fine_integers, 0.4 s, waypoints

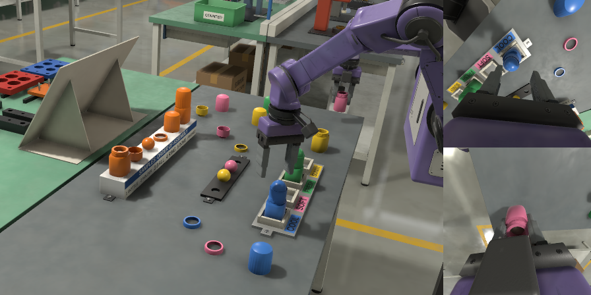R 304 -550 80, 0 0 -100, 100 4 0, 41. L 424 207 142, 0 0 -100, 80 60 0, 60. Base. Camera 318 1276 682, 19 -88 -42, -96 -25 9
30396,-54991,8019,21690,22661,1,4097,42382,20716,14236,14114,28032,36,5993,0,0,0

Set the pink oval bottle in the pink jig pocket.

33090,-38493,11908,22120,22347,68,3504,55057,26941,10062,14122,28052,8,5982,-10,0,-2
